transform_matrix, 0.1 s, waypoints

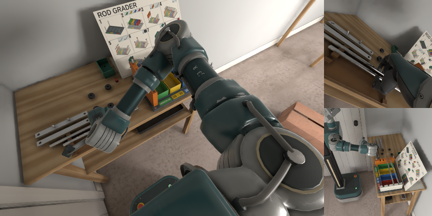R 457 40 22, 23 0 -97, 97 0 23, 8, tips 17 30 106, 18 63 108, 6 43 74, -10 40 66, -21 39 60. Base. Head -32 59. Camera 111 -38 564, 44 -28 -85, -53 -85 0
matrix: -0.004 0.974 0.226 0.457 1.000 0.003 0.002 0.040 0.001 0.226 -0.974 0.022; gripper: 0.008; thumb: 0.017 0.030 0.106; index: 0.018 0.063 0.108; middle: 0.006 0.043 0.074; ring: -0.010 0.040 0.066; little: -0.021 0.039 0.060
base: 0.000 0.000 0.000
head: -0.559 1.022

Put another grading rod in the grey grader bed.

matrix: -0.004 0.974 0.226 0.457 1.000 0.003 0.002 0.040 0.001 0.226 -0.974 0.020; thumb: 0.017 0.030 0.107; index: 0.018 0.064 0.108; ring: -0.010 0.040 0.065; little: -0.021 0.039 0.059
base: 0.000 0.000 0.001
